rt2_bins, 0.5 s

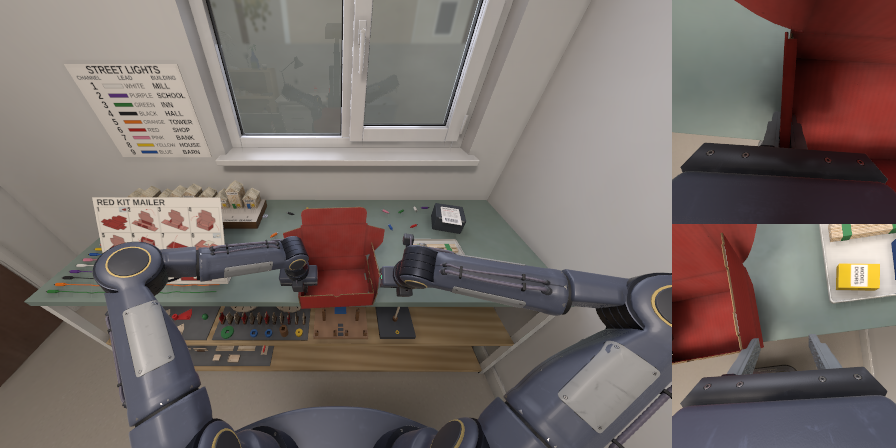R 444 -174 856, 44 -3 -90, -5 -100 1, 70. L 494 111 756, 18 0 -98, 2 -100 0, 10. Base. Head 0 40. Camera 56 -1 1411, 76 0 -64, 0 -100 0

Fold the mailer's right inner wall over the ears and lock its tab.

0 141 168 119 129 168 128 90 128 128 128 128 128 128 255 128 128 128 128 128
